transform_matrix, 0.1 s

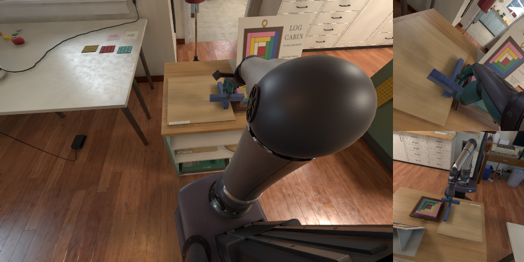R 467 -151 93, 0 1 -100, 98 -20 0, 19, tips 15 30 124, 23 64 125, 6 64 125, -10 42 56, -22 42 51. Base. Camera 9 134 559, 53 -15 -83, -28 -96 0
matrix: 0.199 0.980 -0.003 0.467 0.980 -0.199 0.010 -0.151 0.009 -0.005 -1.000 0.093; gripper: 0.019; thumb: 0.015 0.030 0.124; index: 0.023 0.064 0.125; middle: 0.006 0.064 0.125; ring: -0.010 0.042 0.056; little: -0.022 0.042 0.051
base: 0.000 0.000 0.000

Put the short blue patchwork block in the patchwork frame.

matrix: 0.190 0.982 0.002 0.450 0.982 -0.190 -0.001 -0.221 0.000 0.002 -1.000 0.093; gripper: 0.004; thumb: 0.015 0.042 0.121; index: 0.022 0.059 0.124; middle: 0.006 0.058 0.123; ring: -0.011 0.042 0.057; little: -0.021 0.041 0.051
